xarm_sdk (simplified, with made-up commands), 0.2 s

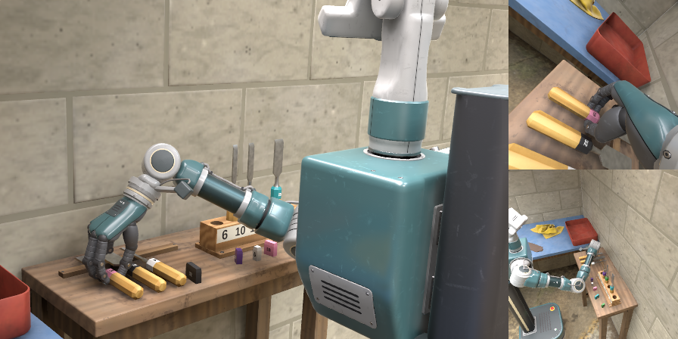R 545 130 19, 0 4 -100, -1 100 4, 19, tips 16 32 123, 23 66 125, 6 66 124, -10 40 63, -21 39 56. Base. Camera -448 724 502, 71 -67 -24, -68 -74 5
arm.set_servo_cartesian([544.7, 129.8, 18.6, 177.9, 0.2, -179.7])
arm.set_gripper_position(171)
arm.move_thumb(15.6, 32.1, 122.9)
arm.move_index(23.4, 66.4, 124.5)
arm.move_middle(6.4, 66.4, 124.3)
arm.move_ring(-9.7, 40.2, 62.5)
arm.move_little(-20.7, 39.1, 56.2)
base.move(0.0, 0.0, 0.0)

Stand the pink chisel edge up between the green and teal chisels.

arm.set_servo_cartesian([544.6, 129.5, 21.6, 177.9, 0.2, -179.7])
arm.set_gripper_position(38)
arm.move_thumb(16.6, 45.9, 118.3)
arm.move_index(22.5, 57.6, 122.5)
arm.move_middle(6.2, 56.6, 121.4)
arm.move_ring(-9.7, 40.2, 60.4)
arm.move_little(-20.3, 39.6, 54.2)
base.move(0.0, -0.1, 0.0)
